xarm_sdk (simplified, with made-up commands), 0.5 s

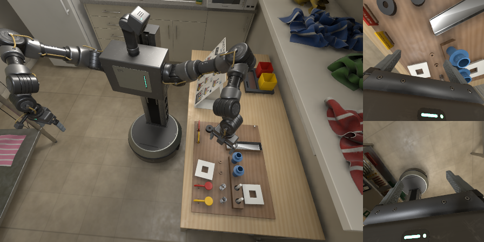R 512 -302 153, 0 0 -100, 0 -100 0, 110. L 390 564 124, -1 0 -100, 49 87 0, 110. Base. Camera 827 439 949, -54 -11 -84, -23 97 2
right.set_servo_cartesian([511.8, -302.2, 152.6, 180.0, 0.0, 0.0])
right.set_gripper_position(850)
left.set_servo_cartesian([390.2, 564.3, 124.2, 180.0, -0.5, 150.6])
left.set_gripper_position(847)
base.move(0.0, 0.0, 0.0)

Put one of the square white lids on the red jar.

right.set_servo_cartesian([511.2, -302.0, 153.0, 180.0, 0.0, 0.0])
left.set_servo_cartesian([483.5, 521.6, 94.5, 179.8, 0.2, 173.1])
